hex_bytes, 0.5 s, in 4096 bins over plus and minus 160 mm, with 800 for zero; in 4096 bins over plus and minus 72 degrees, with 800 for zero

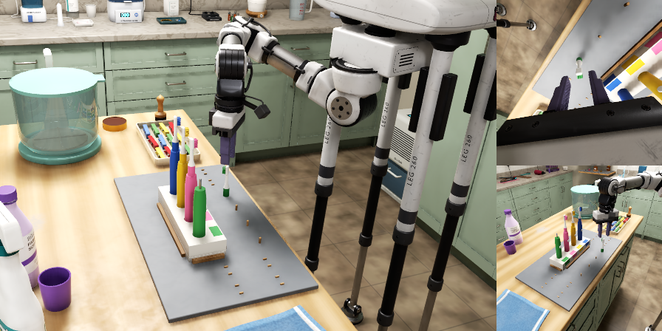R -14 573 1172, 1 100 0, -26 0 -97, 32. Camera 692, 3 45 89, 100 -6 0

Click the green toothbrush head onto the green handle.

7FD7FB9617FF7FA80AB5B
